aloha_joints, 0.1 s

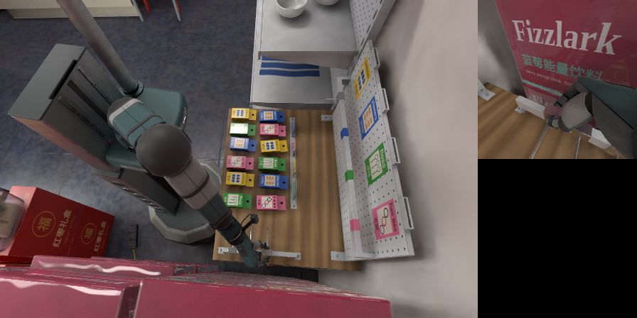R joints 33 51 122 -39 57, 526 -261 67, 57 23 -79, 25 -96 -10, 7, tips 15 30 125, 15 61 126, 7 43 68. Torso joints 650. Base. Camera 508 -317 981, -16 38 -91, 97 22 -7
[0.579, 0.883, 2.135, -0.687, 1.000, 0.07, 0.015, 0.030, 0.125, 0.015, 0.061, 0.126, 0.007, 0.043, 0.068, 0.650, 0.000, 0.000, 0.000]

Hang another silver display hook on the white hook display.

[0.578, 0.807, 2.167, -0.644, 1.001, 0.00, 0.017, 0.039, 0.122, 0.017, 0.052, 0.123, 0.007, 0.043, 0.066, 0.650, 0.000, 0.000, 0.000]
